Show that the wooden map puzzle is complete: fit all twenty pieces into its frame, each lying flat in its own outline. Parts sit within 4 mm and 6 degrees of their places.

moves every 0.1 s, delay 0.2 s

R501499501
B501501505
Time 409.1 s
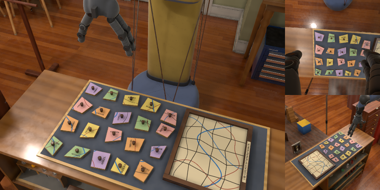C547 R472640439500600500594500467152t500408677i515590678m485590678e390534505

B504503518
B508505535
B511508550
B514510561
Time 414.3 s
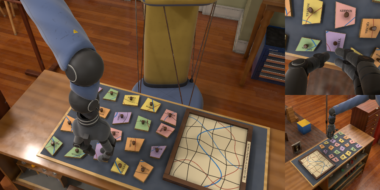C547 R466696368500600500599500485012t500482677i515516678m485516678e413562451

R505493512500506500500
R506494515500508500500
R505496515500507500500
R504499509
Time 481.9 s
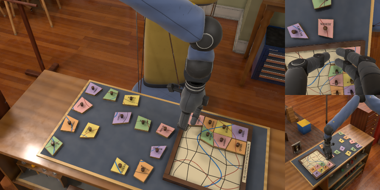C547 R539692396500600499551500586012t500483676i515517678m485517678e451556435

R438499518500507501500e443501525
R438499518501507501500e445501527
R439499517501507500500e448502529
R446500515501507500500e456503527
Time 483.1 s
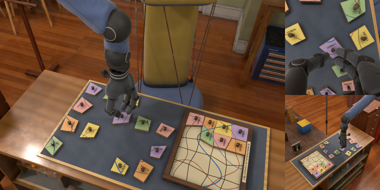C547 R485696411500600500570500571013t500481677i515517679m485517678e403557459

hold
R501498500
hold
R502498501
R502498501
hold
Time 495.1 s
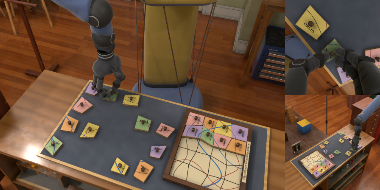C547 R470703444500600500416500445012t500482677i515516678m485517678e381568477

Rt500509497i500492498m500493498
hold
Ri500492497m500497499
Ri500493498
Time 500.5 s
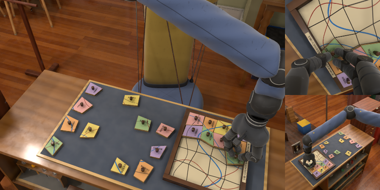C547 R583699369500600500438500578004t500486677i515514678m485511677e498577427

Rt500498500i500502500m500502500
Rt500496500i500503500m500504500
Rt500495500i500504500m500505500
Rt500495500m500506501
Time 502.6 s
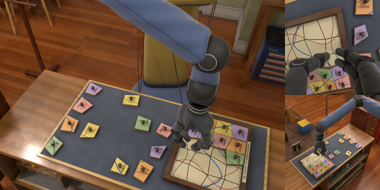C547 R539692375500600499420501560012t500482677i515516678m485517678e458566431

R461504506501491501500
R476506504500493501500
R488507502500495500500
hold
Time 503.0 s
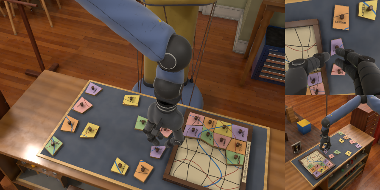C547 R519694378500600500412500548012t500482677i515517678m485517678e441564436

hold
R501498501500500501500
hold
R501500502
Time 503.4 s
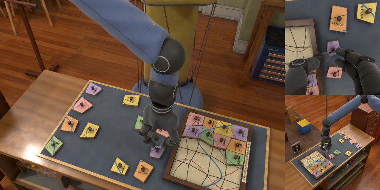C547 R517696378500600500411500546012t500482677i515517678m485517678e438565437

R501504502
R502510502e506505497
R502513502500500501500e505508497
R501513502e504511497
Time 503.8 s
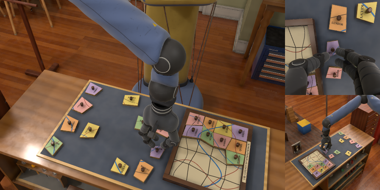C547 R517697378500600500411500545012t500482677i515517678m485517678e438565437

R501510501e502510498
R500506501t500504500i500497500m500496500e501505499
R501502501t500505500i500496500e501504499
Rt500502500i500499500m500499500
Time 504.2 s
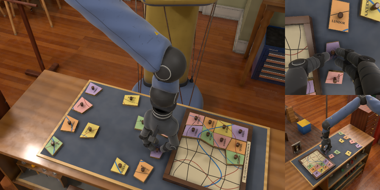C547 R518702378499600500411499545012t500482677i515517678m485517678e440568436

Rt500503498i500499499m500499499
Rt500506496i500496498m500497498
Rt500509496i500494498m500495498
hold
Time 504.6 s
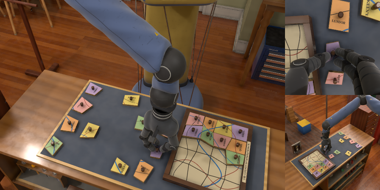C547 R518703378499600500411499545009t500483677i515516678m485514677e440568436

hold
Ri500493498
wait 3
R500498501
hold
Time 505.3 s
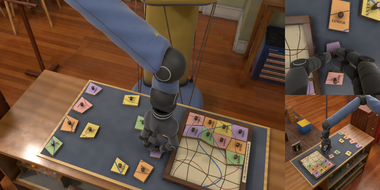C547 R518703378499600500411499545006t500485676i515516678m485509676e440568436

R501497501
R501493501
R502486501500501500500t500504499i500495499m500502501
R505477501500507500500t500503499i500496499m500503501
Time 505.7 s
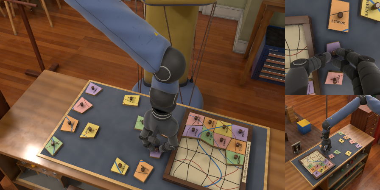C547 R517702378499600500411499545005t500485676i515516678m485509676e440568436

R511471500500516500500t500501500i500498500m500501501
R527475497500528500500t500501500i500498500m500499500
R498506501500494500500t500497501i500502501m500502501
Rt500500501i500499500m500500501
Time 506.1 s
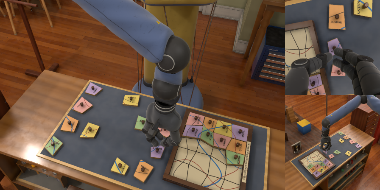C547 R520693378500600500419500559000t500489675i515512677m485511677e440565437

Rt500503500i500498500m500499500
Rt500504499i500497499m500497499
Ri500497499m500497499
Rt500491501i500507501m500507501
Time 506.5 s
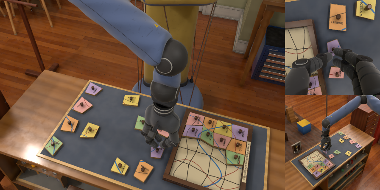C547 R518697378500600500414500551000t500490675i515511677m485511677e439566437

R501498501500499500500t500490502
R500497501500497500500
R500497501500494500500
R500497501500493500500
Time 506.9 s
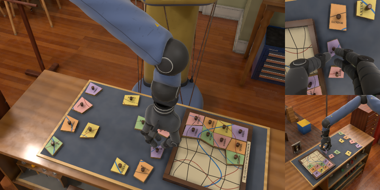C547 R518696378499600500413499550009t500484676i515515678m485515678e439566437

R500497502500492500500
R500498502500492500500
R499499501500494500500
R499499501500497500500
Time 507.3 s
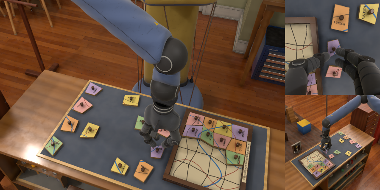C547 R518696378500600500408500540013t500482677i515517678m485517678e439564437

hold
hold
R500504501499500500500
R500509500e503506498
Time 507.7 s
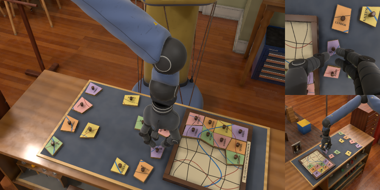C547 R518696378500600500407500536013t500482677i515517678m485517678e439564437

R500514501
R501513501
R501510501
R501505501t500504500i500496500m500496500
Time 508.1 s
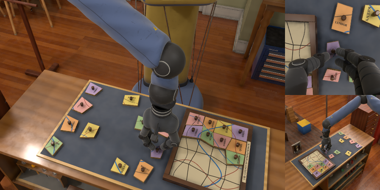C547 R517700378500600500407500536013t500482677i515517678m485517678e439565437

Rt500502499i500499499m500498499
Rt500506498i500496499m500496499
Rt500509496i500494498m500495498
Rt500507498i500495499m500496499
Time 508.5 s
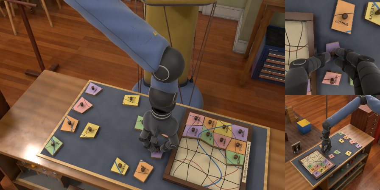C547 R517703378500600500407500536009t500483677i515516678m485515678e440567436

Rt500505498m500498499
Rt500502499i500497499m500502500
hold
hold
Rt500503499m500500501
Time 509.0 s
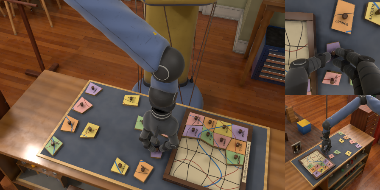C547 R517703378500600499407500536006t500485676i515516678m485511676e439568436

hold
R501498501
R501497501
R501492501
R501487501500501500500t500502499i500497499
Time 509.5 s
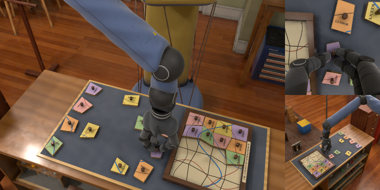C547 R517703378500600499407500536007t500485676i515516678m485513677e439567436

R504477500500508500500
R511471499500517501500
R528475497500529501500i500497499m500499499
R544485495500539500500t500503499i500496499m500498499
